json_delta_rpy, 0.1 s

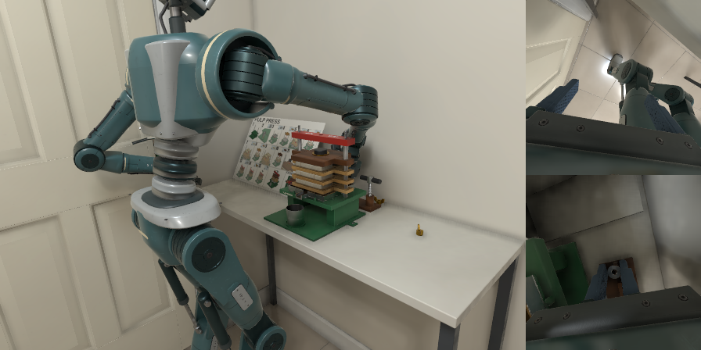R 544 -69 800, -3 30 -95, 100 -5 -4, 22. L 119 270 716, -3 -11 -99, 29 -95 9, 110. Base. Camera -377 -803 1239, 59 75 -30, 77 -63 -7

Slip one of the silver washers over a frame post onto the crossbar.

{"right": {"grip": 0.00}}
